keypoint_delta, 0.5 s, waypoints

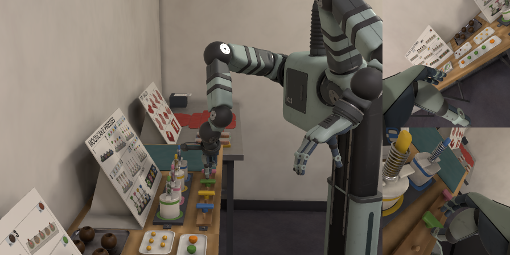R 48 577 1505, -1 100 0, 9 0 100, 33, tips 13 16 105, 20 62 105, 6 62 105, -8 34 56. L 271 352 954, 0 100 0, 97 0 25, 81, tips 13 10 103, 18 -89 104, 3 -89 105, -11 -90 102. Base. Camera 625, 0 26 96, 100 2 0

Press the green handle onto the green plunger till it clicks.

R499519501500499493501500502t500500500i500500500m500500500r500500500 L500500500500500500500500500 B500500500
